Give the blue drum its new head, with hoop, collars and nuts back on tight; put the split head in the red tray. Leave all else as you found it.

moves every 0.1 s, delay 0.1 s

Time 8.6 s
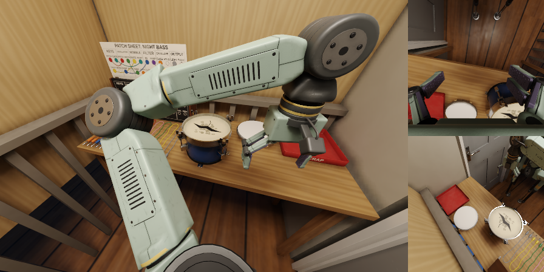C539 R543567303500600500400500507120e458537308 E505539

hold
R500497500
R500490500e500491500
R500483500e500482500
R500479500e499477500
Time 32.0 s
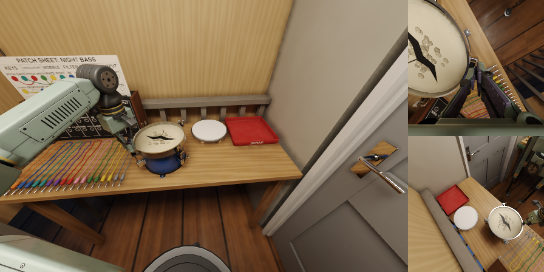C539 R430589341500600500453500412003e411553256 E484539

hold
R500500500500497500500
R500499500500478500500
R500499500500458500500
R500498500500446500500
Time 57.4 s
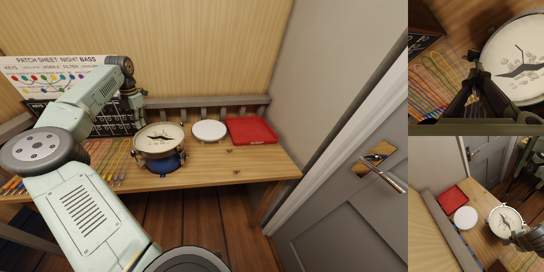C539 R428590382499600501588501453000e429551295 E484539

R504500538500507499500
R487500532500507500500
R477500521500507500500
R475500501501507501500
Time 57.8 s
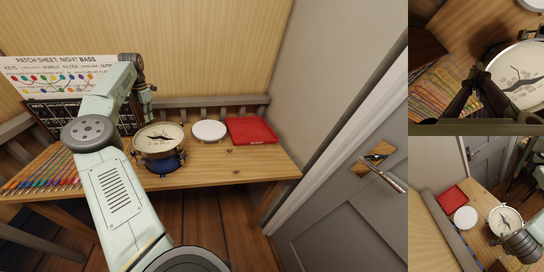C539 R429590395501600499583499444000e444553310 E484539

R477500484501507501500
R475500470501507501500
R474500463500507501500
R495499467500507500500
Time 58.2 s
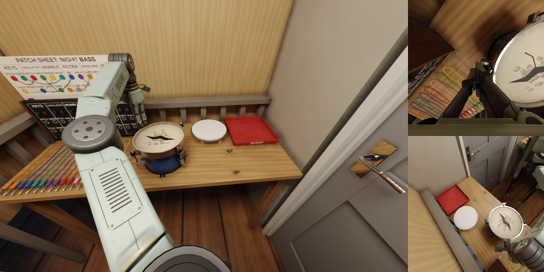C539 R419590388500600501577501436000e432552299 E484539

R522499477500507500500
R538499493499507500500
R538499509499507499500
R529500526499508499500
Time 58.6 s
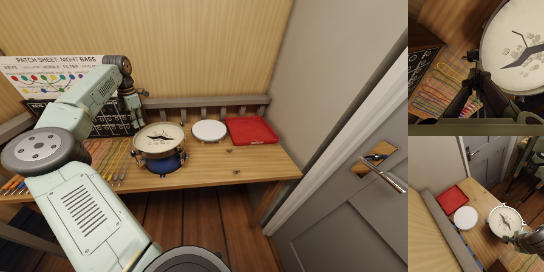C539 R427589381499600500570501429000e429551294 E484539

R515501536500508499500
R498503536500507500500
R485503528500507500500
R477501508500507500500
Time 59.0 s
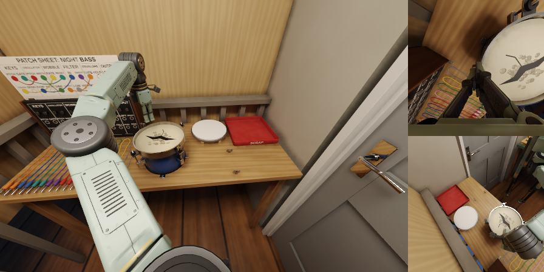C539 R431589393500600500562500422000e442553309 E484539

R474499491501507500500
R466499478501507501500
R464499472500507501500
R485500470500507500500
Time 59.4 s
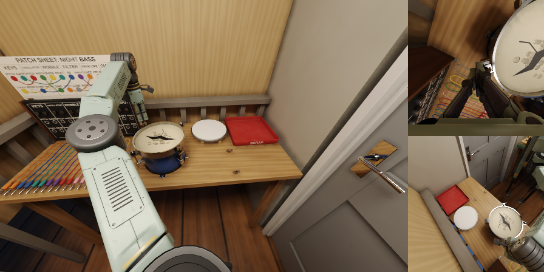C539 R419589390500600500554500416000e435553303 E484539

R513500472500507500500
R533500482500507500500
R539499497499507500500
R536500516499507500500
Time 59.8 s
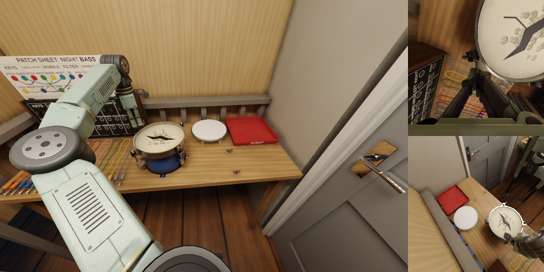C539 R425589381500600501545501411000e428551294 E484539

R525500529500507500500
R509500534500507499500
R493500531500507499500
R480500515500507500500
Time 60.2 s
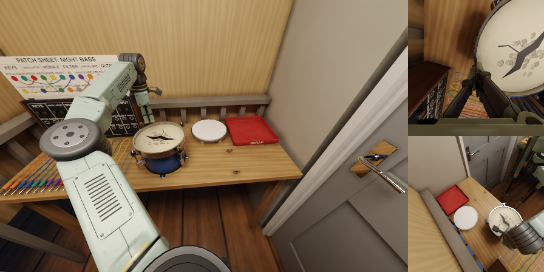C539 R433589391500600500536500407000e439552306 E484539

R472500500501508501500
R462500489501507501500
R458500484500507500500
R477500476500507500500
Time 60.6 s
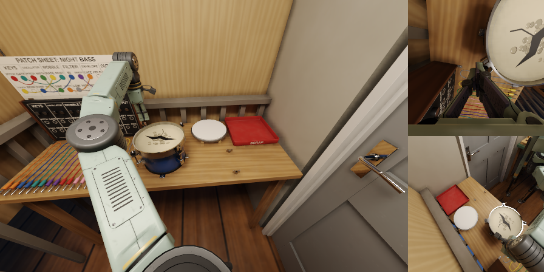C539 R420589391500600500527500404000e438553306 E484539

R504500469500507500500
R526499472500507501500
R537499485500507500500
R540500505499508500500
